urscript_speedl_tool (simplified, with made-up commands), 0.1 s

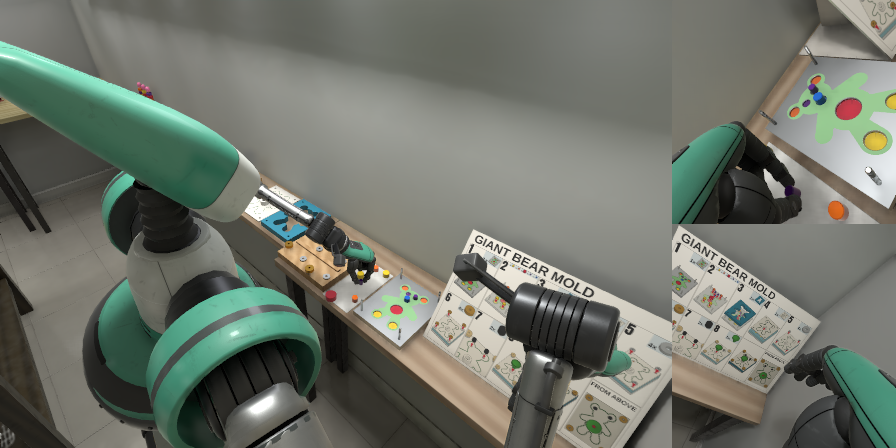R 248 441 259, 0 100 0, 83 0 55, 96, tips 15 -12 123, 21 106 124, 4 106 125, -13 107 122, -28 104 102. L 47 755 745, 0 100 0, -96 0 -28, 1, tips 15 -35 125, 16 -57 126, 7 -44 65, -10 -40 58, -22 -41 53. Base. Camera 810, -2 60 80, 100 3 0

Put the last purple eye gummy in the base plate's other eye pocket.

right: speedl(in_tool([0.000, 0.000, 0.000, 0.00, 0.00, 0.00]), a=5)
right: rq_move(0)
right: set_thumb([0.000, 0.000, 0.000])
right: set_index([0.000, 0.000, 0.000])
right: set_middle([0.000, 0.000, 0.000])
right: set_ring([0.000, 0.000, 0.000])
right: set_little([0.000, 0.000, 0.000])
left: speedl(in_tool([0.104, -0.209, -0.002, 0.01, -0.03, 0.12]), a=5)
left: rq_move(255)
left: set_thumb([0.000, 0.000, 0.000])
left: set_index([0.000, 0.000, 0.000])
left: set_middle([0.000, -0.006, -0.010])
left: set_ring([0.000, 0.000, 0.000])
left: set_little([0.000, 0.000, 0.000])
set_base([0.000, 0.000, 0.00])
